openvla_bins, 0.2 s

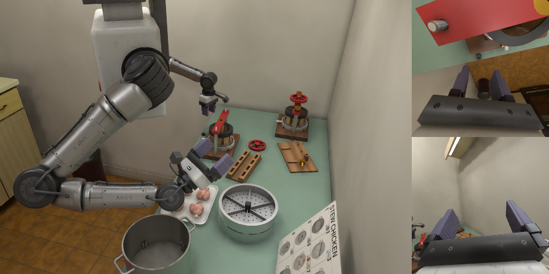R 30 42 857, 73 -67 14, 51 39 -77, 94. L 15 -136 1640, 0 84 54, -66 41 -63, 43. Base. Camera 1757, 0 -84 -54

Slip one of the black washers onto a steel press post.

128 128 128 128 128 128 255 121 137 141 128 104 112 116 128 128 128
